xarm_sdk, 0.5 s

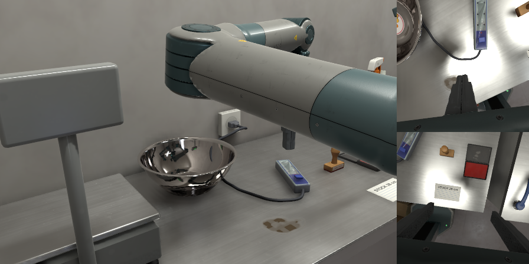R 490 -336 274, 0 0 -100, 0 -100 0, 128. L 590 39 174, -2 1 -100, -35 -94 0, 0. Camera 15 650 502, 80 -49 -34, -53 -85 -3
right.set_servo_cartesian([490.5, -336.2, 273.9, -179.9, 0.0, 0.0])
right.set_gripper_position(850)
left.set_servo_cartesian([589.7, 38.7, 173.9, 180.0, 1.0, -20.2])
left.set_gripper_position(0)

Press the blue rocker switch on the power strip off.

right.set_servo_cartesian([490.1, -336.9, 273.8, -180.0, 0.0, 0.0])
left.set_servo_cartesian([638.1, -37.3, 85.6, 180.3, -0.1, -25.8])
left.set_gripper_position(2)
